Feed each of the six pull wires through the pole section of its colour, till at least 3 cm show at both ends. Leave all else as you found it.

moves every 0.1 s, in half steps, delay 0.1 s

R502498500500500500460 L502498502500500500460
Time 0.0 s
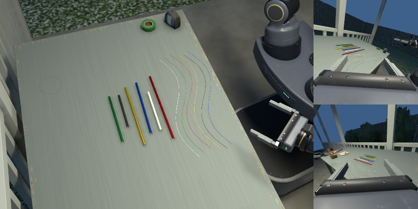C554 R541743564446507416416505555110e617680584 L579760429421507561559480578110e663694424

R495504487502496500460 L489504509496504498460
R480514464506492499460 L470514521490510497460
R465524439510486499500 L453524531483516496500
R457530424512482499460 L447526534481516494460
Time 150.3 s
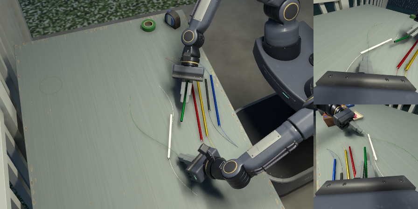C554 R522788467485558420402500518008e563703561 L516792412435553554564500577000e617729415

R515496615506508497500 L467486530498496498500
R515496617506508499500 L458494541498494498500
R515496619506508499500 L454496543498494498500
R515496617506508499500 L454498543498494498500
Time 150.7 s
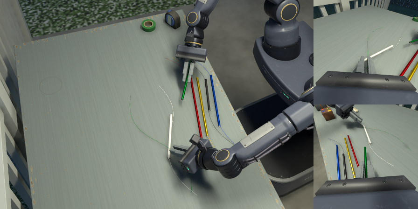C554 R524787491481562423403500524008e572696575 L509789418434554552562500579008e614727419

R515494615506508497500 L452498541500494498500
R512496609506508497500 L454498541500492498500
R511498601504506500500 L458500541498494498500
R510508573504504500500 L469502530498496500500
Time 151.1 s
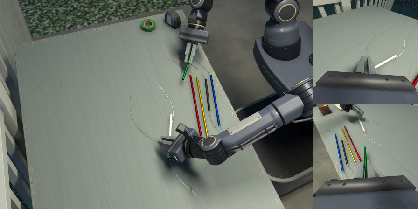C554 R527786514477565427405500530008e584690584 L499789427432556548558499582008e607729425

R506518538 L484508516
R501516512 L494508505500498500500
hold
hold
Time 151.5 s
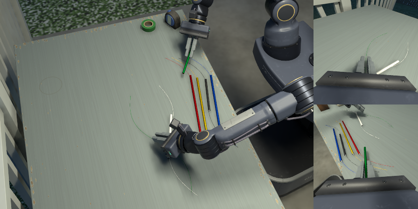C554 R528789521477565428405500531008e586690587 L495791430432556547557500582008e604730428

hold
L502498500
hold
L502504502
L502516504
L502522504
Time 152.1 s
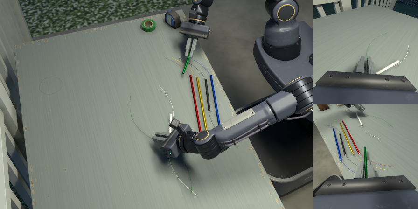C554 R528789521477566428405500531008e586690587 L495791430432556547557500582008e604730428

L502520502
L502514500
L502514500
L502510500
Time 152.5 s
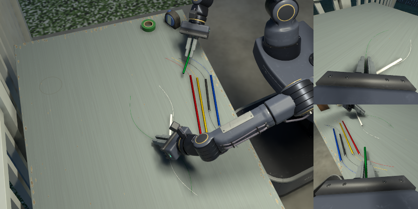C554 R528789521477566428405500531008e586690587 L495796430432556547557500582008e604732427

hold
hold
L502500502500500500497
hold
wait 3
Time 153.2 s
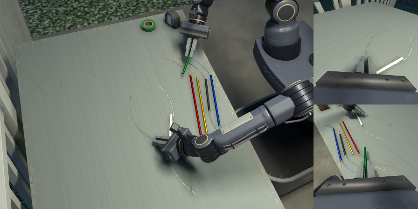C554 R528789521477566428405500531008e586690587 L495797430432556547557500582008e604733427

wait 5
L502498502
L502494502
L502486500
L502478500
L502472500
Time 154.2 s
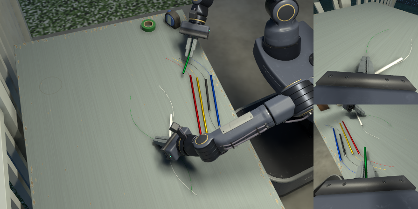C554 R528789521477566428405500531008e586690587 L495796430432556547557500582001e604733427

L502470500
L502472500
L502484500
hold
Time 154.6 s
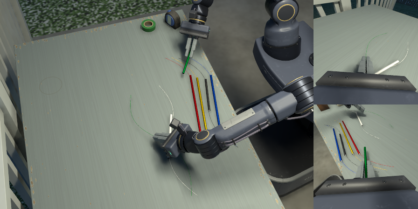C554 R528789521477566428405500531008e586690587 L495791430432556547557500582001e604730428

hold
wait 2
R488502499496486500500 L512478503500502504500
R474506497494472501500 L521462506502504504500
R466510498494464499500 L529458507502508504500
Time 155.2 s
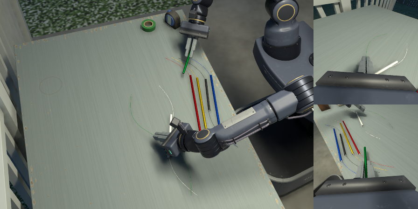C554 R527789521479565427404500527008e584690587 L496789431432556548557500582001e605728427

R467508496494462499500 L537468510502512504500
R468508498494462501500 L553480510502516502500
R470508497492464501500 L564494513502520500500
R468508498492464501500 L568500517500522500500
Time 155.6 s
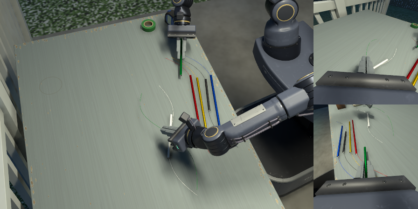C554 R520791520500562421400501501008e572698585 L503782432434553553563500578001e611722425

R466508498492462499500 L570502516500524500500
R468508498494462499500 L570502516500524500500
R468508500494464501500 L566506515500522500500
R470506499494466501500 L549512511500516500500
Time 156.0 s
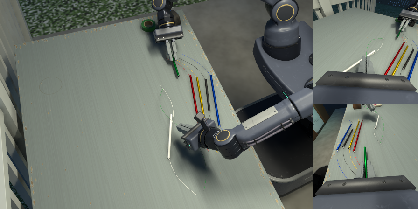C554 R512793520522557421403502474008e559709582 L517783435444553563575500567001e618718422

R472506501494470501500 L531524507500510498500
R484504500496482500500 L514534502
L506540501498502496500
L504540500
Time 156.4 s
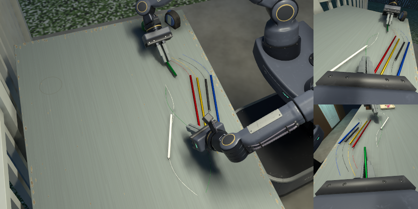C554 R507794520538554425411500455008e550720578 L524787437449554567580500560001e620718420

L502538502496500498500
L502530500
L502522502498500500508
L502512500500500500500
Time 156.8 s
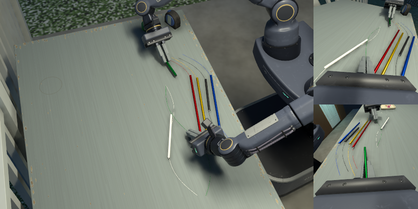C554 R507794520538554425411500455008e550721578 L524795437450556566580500560001e618721419

hold
R502500500
hold
hold
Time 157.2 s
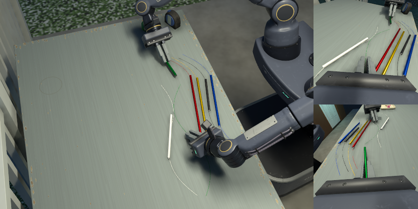C554 R507794520537554425411500455008e550721578 L524797437450556566580500560008e617722419

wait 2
L502498502
L502490502
L502478502
L500464502498502500500
L499460508494506499500
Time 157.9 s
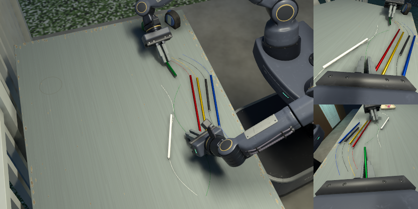C554 R507795520538554425411500455008e550721578 L524795437450556566580500560008e618721419

L498474522486512498500
L496490535477520496500
L495502543473524495500
L493502545471526495500
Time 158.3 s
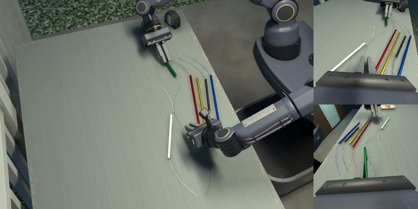C554 R507794520537554425411500455008e550721578 L524790441456563564584504553008e616717424

L495502543471524495500
L495502543471524495500
L495502543471524495500
L495502543471526495500
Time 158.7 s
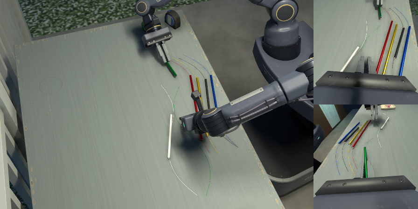C554 R507795520537554425411500455008e550721578 L522791450470577557593510536008e610715434

L494502541471526495500
L494500539471524495500
L492500541472524497500
L492500541471526495500
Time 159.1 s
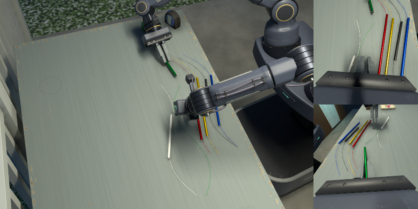C554 R507795520537554425411500455008e550721578 L521791458481587546598512518008e605714445

L492500541471526495500
L494500539471524495500
L494498541471526495500
L492498537471526495500
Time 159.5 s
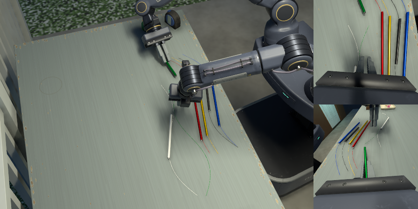C554 R507795520537554425411500455008e550721578 L518792467492596528599510496008e599715457

L492500539472524497500
L492500537474524497500
L492502539477522496500
L492510537481516496500
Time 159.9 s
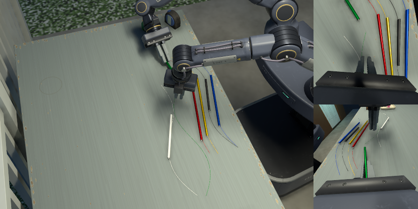C554 R507795520537554425411500455008e550721578 L517792474497599511598505479008e595718469

L494518535490508499500
L495524531
L498516518
L503506508500500500500
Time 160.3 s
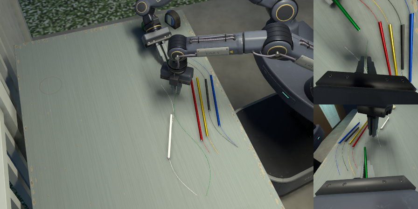C554 R507795520537554425411500455008e550721578 L514795483500600500595500469008e592724476

hold
hold
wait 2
L504498498
R504498498
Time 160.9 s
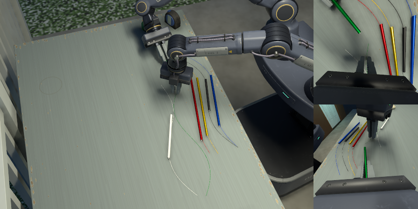C554 R507795520537554425411500455008e550721578 L514796484500600500595500469008e592724477

hold
L502498498
hold
hold
L504498500500500500497
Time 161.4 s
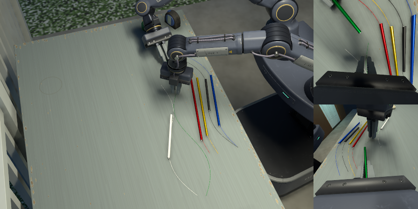C554 R507795520538554425411500455008e550720578 L514796483500600500595500469008e592724477

hold
hold
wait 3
L502500500500500500508
hold
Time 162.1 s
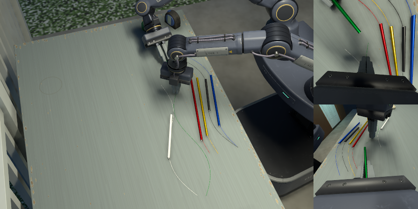C554 R507795520538554425411500455008e550720578 L515796483500600500595500469001e592724477

hold
hold
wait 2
L504504496
L505510493500502500500
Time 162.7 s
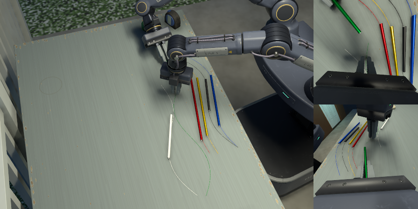C554 R507795520538554425411500455008e550720578 L514796484500600500595500469008e592724477

L505514493
L504514498
L502508500
hold
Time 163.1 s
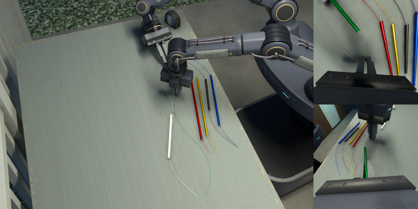C554 R507795520537554425411500455008e550720578 L515799483500600500595500468007e592724476

L502504500500500500497
hold
hold
hold
hold
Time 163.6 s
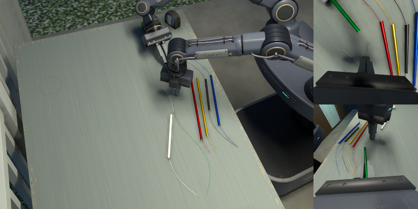C554 R507795520538554425411500455008e550720578 L515799483500600500595500468001e592725476

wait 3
L504502500
L506496499
L506488499
R502496500 L508480499
L508478499
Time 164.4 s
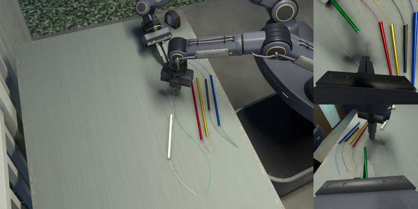C554 R507795520538554425411500455008e550720578 L515798483500600500595500468001e592724476

L508486501
hold
L502498500
hold
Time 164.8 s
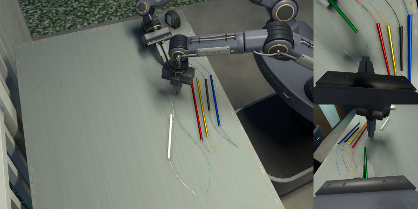C554 R507794520537554425411500455008e550720578 L516796483500600500595500468001e593722476

R504498498500502500500
R516498496500514500500
R527498493500526500500
R535496492500534500500
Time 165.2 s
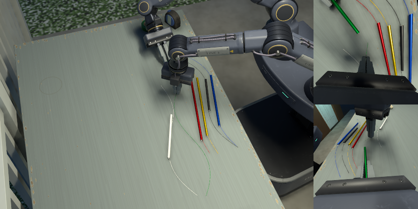C554 R508795519533554423408500461008e551719579 L516796483500600500595500468001e593722476

R535498492500536500500
R534498494500536500500
R534498496500536500500
R536498496500536500500
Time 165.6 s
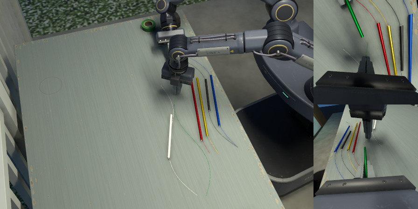C554 R515794518512554417401500486008e560708584 L516796483500600500595500468001e593722476

R536498494500536500500
R534498494500536500500
R534498496500536500500
R536498498500536500500
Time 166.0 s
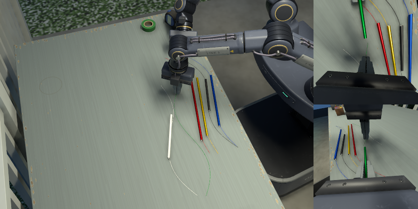C554 R522794517490554416401500512008e569701588 L516796483500600500595500468001e593722476

R534498498502534500500
R526498495502526500500
R517500492500518500500
R509500489500510500500
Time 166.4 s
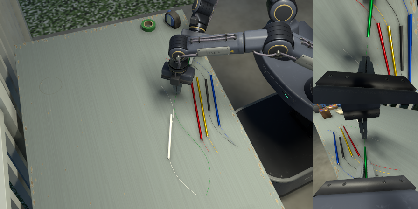C554 R528794516472555421406500533008e576696590 L516796483500600500595500468001e593722476

R502498486
hold
R500498496
hold
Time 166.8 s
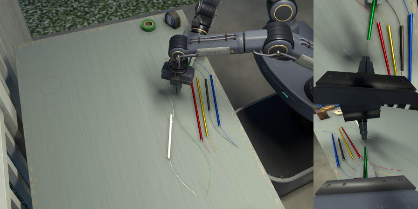C554 R528794514470555422407500536008e576696590 L516796483500600500595500468001e593723476

hold
R501498494
R499498488
R496498484
R496498482
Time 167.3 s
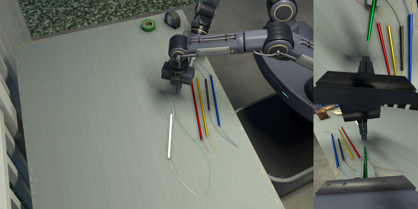C554 R527794513470555422407500536008e576697590 L516796483500600500595500468001e593722476

R493498477
R491498471
R490498467
R490496467
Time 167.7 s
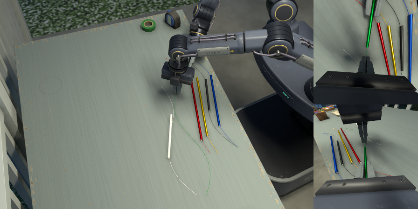C554 R526795509470555422407500536008e573698588 L516796483500600500595500468001e593722476

R494498479
R499498490
hold
hold
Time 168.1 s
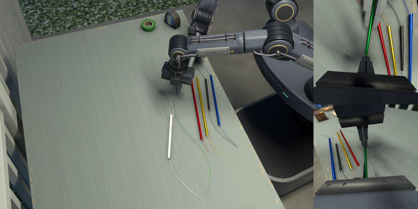C554 R524795504470555422407500536008e571699586 L516796483500600500595500468001e593722476

L502498500500500500507
hold
hold
hold
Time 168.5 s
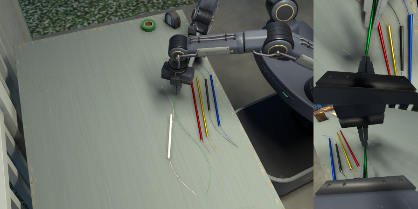C554 R524794504470555422407500536008e571699586 L516796483500600500595500468002e593723476

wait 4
L504496498
L501488494
L501480490
L500476478504496502500
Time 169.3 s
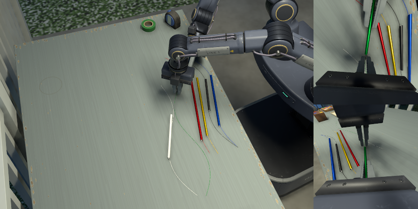C554 R524794504470555422407500536008e571699586 L516795483500600500595500468006e593722476

L500476466508492503500
R501498492 L507484457517484504500
R500500486 L516494458523476508500
R500500484500502502500 L520498458525472507500
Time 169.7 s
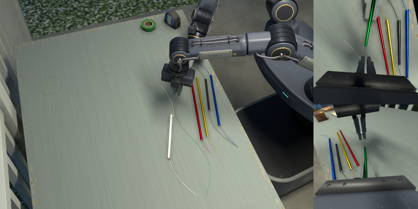C554 R524794504470555422407500536008e571699586 L515791478499600504596502472006e594720471

R498498484 L518498458527472507497
R498498484500502500500 L518500458527474507500
R498498484 L518500458527474507500
L518498458527474507500
